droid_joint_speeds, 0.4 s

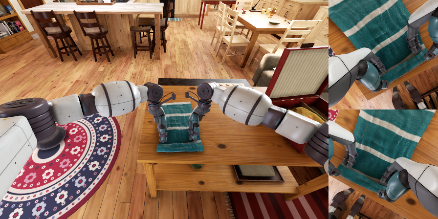R joints 81 40 -73 86 86 -94 48, 614 -156 827, -84 13 -53, 54 4 -84, 26, tips 21 35 153, 30 81 155, 6 82 154. L joints 92 28 -89 84 93 -85 58, 603 3 827, -84 -11 -53, -54 6 84, 26, tips 22 -36 153, 30 -81 155, 6 -82 154. Torso joints 483. Base. Head 0 45. Camera 192 0 1449, 71 0 -71, 0 -100 0

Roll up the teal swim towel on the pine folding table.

[0.01, -0.01, 0.01, -0.01, 0.00, -0.01, 0.00, 0.74, 0.000, 0.000, 0.000, 0.000, 0.000, 0.000, -0.002, -0.005, 0.002, 0.01, 0.00, 0.01, -0.01, 0.01, -0.01, 0.00, 0.74, 0.000, 0.000, 0.000, 0.000, 0.000, 0.000, -0.002, 0.005, 0.002, 0.000, 0.000, 0.000, 0.000, 0.00, 0.00]
